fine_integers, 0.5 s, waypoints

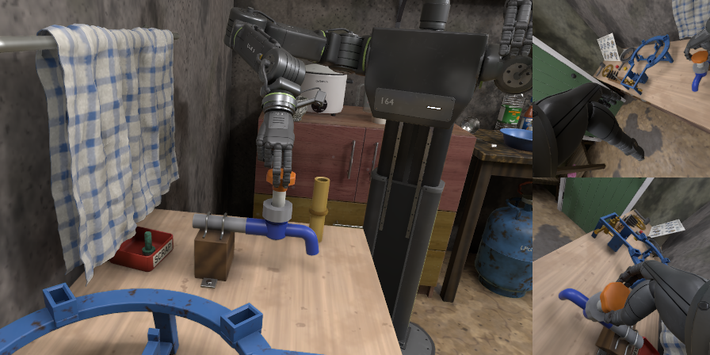R 578 -138 1062, -4 1 -100, 91 42 -3, 47, tips 12 6 105, 21 65 105, 5 66 105, -9 36 47, -18 35 43. L 408 168 1307, 0 0 -100, -100 0 0, 81, tips 13 10 103, 18 -89 104, 3 -89 105, -11 -90 102, -24 -88 86. Base. Camera 1178 146 1315, -82 -43 -36, -49 87 6
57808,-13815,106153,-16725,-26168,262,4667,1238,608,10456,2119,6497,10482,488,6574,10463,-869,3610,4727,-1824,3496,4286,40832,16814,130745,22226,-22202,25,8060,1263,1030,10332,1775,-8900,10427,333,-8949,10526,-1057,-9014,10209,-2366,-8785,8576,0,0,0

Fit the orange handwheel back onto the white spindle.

57656,-13899,104749,-16738,-26200,386,3165,1681,5296,8918,1815,4129,9853,445,4331,9734,-898,3553,4693,-1770,3417,4340,41086,16758,130687,22220,-22202,8,8060,1263,1030,10332,1775,-8900,10427,333,-8949,10526,-1057,-9014,10209,-2367,-8785,8576,-21,20,2
